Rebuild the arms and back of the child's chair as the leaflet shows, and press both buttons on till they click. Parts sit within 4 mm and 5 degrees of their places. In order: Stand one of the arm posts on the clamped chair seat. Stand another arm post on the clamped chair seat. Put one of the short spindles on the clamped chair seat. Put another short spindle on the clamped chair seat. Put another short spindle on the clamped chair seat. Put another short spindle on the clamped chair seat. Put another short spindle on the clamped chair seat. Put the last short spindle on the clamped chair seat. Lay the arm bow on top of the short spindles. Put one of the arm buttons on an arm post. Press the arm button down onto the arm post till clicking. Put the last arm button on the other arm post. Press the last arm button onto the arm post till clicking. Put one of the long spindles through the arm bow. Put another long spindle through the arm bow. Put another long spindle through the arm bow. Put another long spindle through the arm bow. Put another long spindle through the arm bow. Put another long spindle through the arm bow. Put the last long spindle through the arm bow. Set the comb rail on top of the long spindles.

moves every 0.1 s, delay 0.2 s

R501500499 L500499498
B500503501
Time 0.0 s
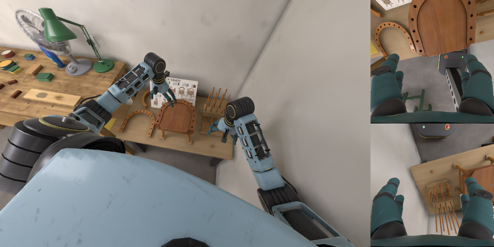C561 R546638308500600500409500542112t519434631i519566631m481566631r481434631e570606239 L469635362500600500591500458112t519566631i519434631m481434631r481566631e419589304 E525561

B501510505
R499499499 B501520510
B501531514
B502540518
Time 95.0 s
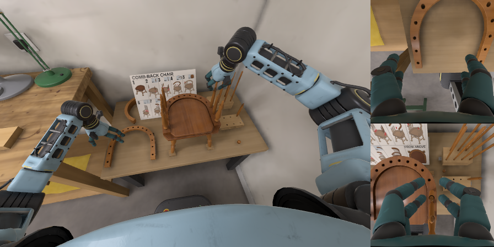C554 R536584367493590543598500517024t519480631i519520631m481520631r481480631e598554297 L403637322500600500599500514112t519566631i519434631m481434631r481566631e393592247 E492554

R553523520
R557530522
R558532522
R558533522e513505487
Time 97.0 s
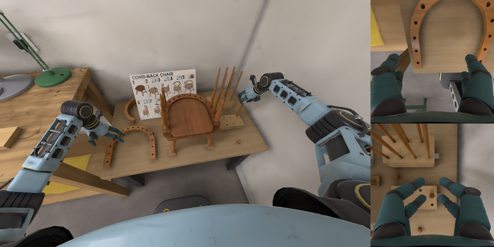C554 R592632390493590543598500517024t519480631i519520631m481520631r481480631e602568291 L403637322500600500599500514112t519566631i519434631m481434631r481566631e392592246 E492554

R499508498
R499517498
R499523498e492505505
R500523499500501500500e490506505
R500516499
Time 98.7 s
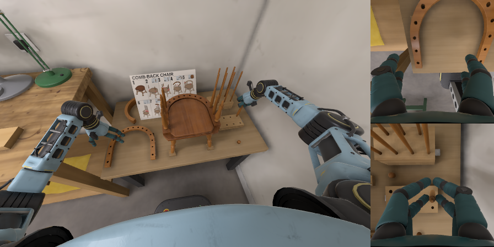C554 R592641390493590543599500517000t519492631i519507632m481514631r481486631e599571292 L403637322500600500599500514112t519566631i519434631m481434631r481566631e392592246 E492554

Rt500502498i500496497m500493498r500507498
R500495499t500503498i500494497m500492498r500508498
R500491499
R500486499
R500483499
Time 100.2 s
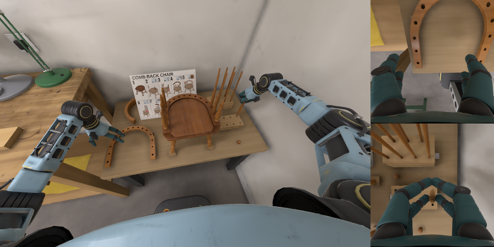C554 R592632390493590543599500517000t519493631i519506631m481513631r481487631e601568291 L403637322500600500599500514112t519566631i519434631m481434631r481566631e392592246 E492554

R496468498
R490453497
R480444495
R470440492
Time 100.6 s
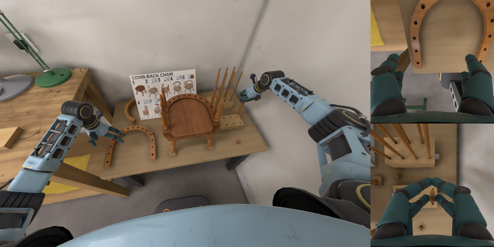C554 R591626389493590543599500517000t519493631i519506631m481513631r481487631e603565290 L403637322500600500599500514112t519566631i519434631m481434631r481566631e392592246 E492554

R459443489t500502499e503482502
R450449488e498484506
R443456486e494488508
R439460485e489491512
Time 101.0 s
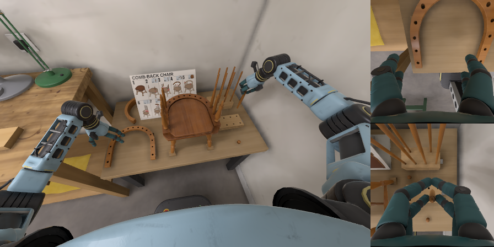C554 R581608387493590543599500517000t519493631i519506631m481513631r481487631e605560290 L403637322500600500599500514112t519566631i519434631m481434631r481566631e392592247 E492554

R437463485e485490515
R436463485
R436464485
R437464485
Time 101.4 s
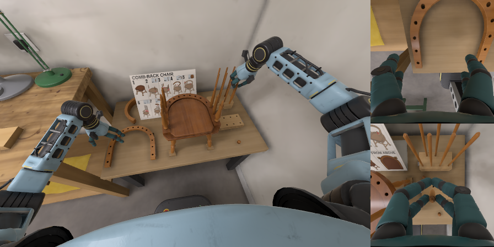C554 R561595383493590543599500516000t519493631i519506631m481513631r481487631e602556294 L403637322500600500599500514112t519566631i519434631m481434631r481566631e392592247 E492554

R438467485
R440472485t500502499i500497498
R451484487
R467501491
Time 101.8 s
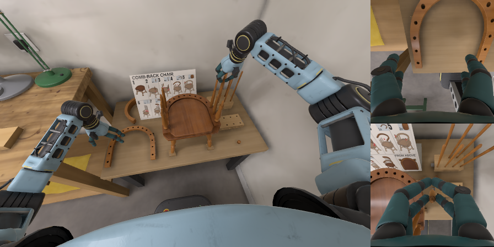C554 R541583378493590543599500517000t519493631i519506631m481513631r481487631e593553300 L403637322500600500599500514112t519566631i519434631m481434631r481566631e392592246 E492554

R484510495
hold
R499505498
hold
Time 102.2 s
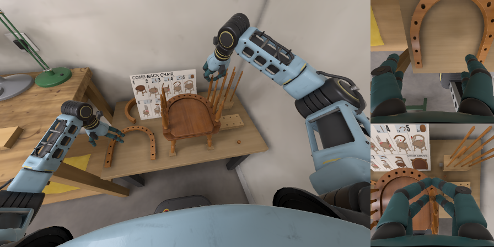C554 R530583376493590543599500516000t519493630i519506630m481513631r481487631e589554303 L403637322500600500599500514112t519566631i519434631m481434631r481566631e393592246 E492554

hold
hold
hold
hold
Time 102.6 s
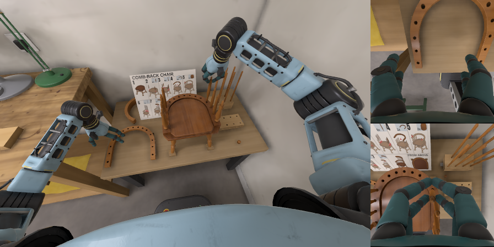C554 R530584376493590543599500517000t519493630i519506630m481513631r481487631e589554303 L403637322500600500599500514112t519566631i519434631m481434631r481566631e393592246 E492554

R502499499
hold
hold
R501500499
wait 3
R500503500
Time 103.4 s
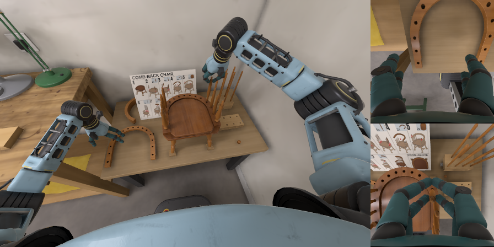C554 R530584376493590543599500517000t519493630i519506630m481513631r481487631e589554302 L403637322500600500599500514112t519566631i519434631m481434631r481566631e393592246 E492554

R500508500e500500500
R500513500
R500515499
R501516498
R501515498
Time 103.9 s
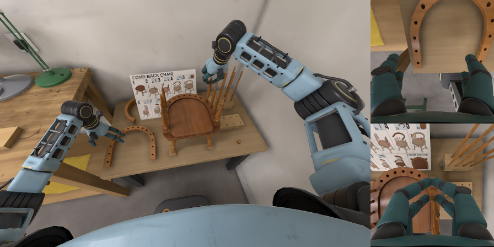C554 R530587376493590543599500517000t519493630i519506630m481513631r481487631e589555302 L403637322500600500599500514112t519566631i519434631m481434631r481566631e393592246 E492554

R501511499
R501506499
hold
hold
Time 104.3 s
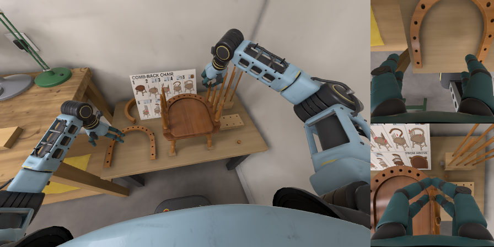C554 R530591376493590543599500517000t519493630i519506630m481513631r481487631e590557302 L403637322500600500599500514112t519566631i519434631m481434631r481566631e392592246 E492554

hold
Rt500500499i500498499m500494498r500506498
Rt500494500i500505500m500499499r500501499
Rt500488501i500513501m500505500r500495500
Rt500487501i500515501m500507500r500493500
Rm500507500r500493500
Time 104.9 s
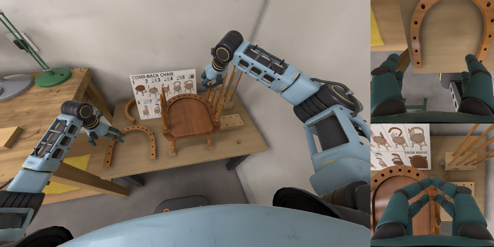C554 R530592376493590543599500517002t519490630i519508630m481513631r481487631e590557302 L403637322500600500599500514112t519566631i519434631m481434631r481566631e393592246 E492554

Rt500496500i500506500m500504500
Ri500502500r500498500
hold
Rt500501500i500499500
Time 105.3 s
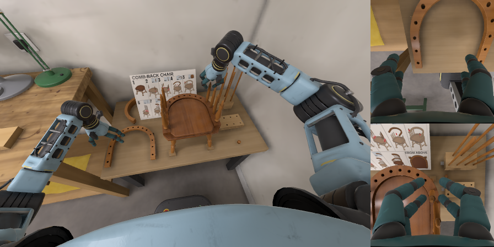C554 R530592376493590543599500517026t519479631i519521631m481520631r481480631e590557302 L403637322500600500599500514112t519566631i519434631m481434631r481566631e393592246 E492554

hold
R500494499
R500486499
R500474502
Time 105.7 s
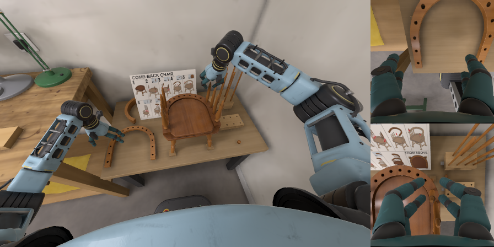C554 R530592376493590543599500517024t519480631i519520631m481520631r481480631e590557302 L403637322500600500599500514112t519566631i519434631m481434631r481566631e393592246 E492554

R500463507
R498465518
R496480531
R495496537
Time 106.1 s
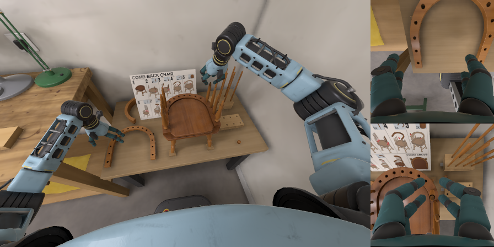C554 R530583378493590543599500517024t519480631i519520631m481520631r481480631e587553304 L403637322500600500599500514112t519566631i519434631m481434631r481566631e392592246 E492554

R495504534
R497505523
R499503512
R500501504
